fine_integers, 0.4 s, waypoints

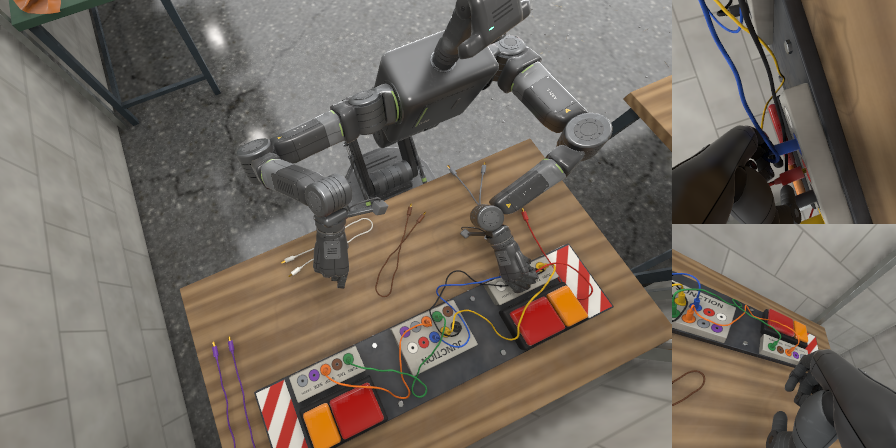R 422 -470 1042, 0 0 -100, 92 -38 0, 15, tips 17 26 107, 17 68 108, 6 43 74, -10 40 66, -22 39 59. L 645 14 898, 58 70 -41, -78 63 -3, 13, tips 18 -28 107, 17 -68 108, 6 -44 77, -10 -40 66, -22 -39 59. Base. Camera 552 -508 1781, -30 9 -95, 40 91 -4
42248,-46997,104160,-26107,-17420,46,1463,1719,2591,10654,1709,6798,10778,634,4311,7425,-981,4013,6597,-2156,3889,5938,64453,1439,89789,-8935,18277,5431,1295,1754,-2810,10667,1712,-6777,10810,562,-4433,7749,-1014,-4023,6563,-2164,-3935,5948,0,0,0

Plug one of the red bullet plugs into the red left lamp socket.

42233,-46979,104166,-26125,-17431,7,1475,1732,2526,10668,1696,6801,10781,632,4313,7419,-987,4014,6569,-2116,3878,5853,64430,1385,90128,-8842,18487,5587,1083,1754,-2925,10675,1720,-6435,10803,580,-4366,7459,-1020,-4017,6548,-2090,-3946,5897,-9,6,4
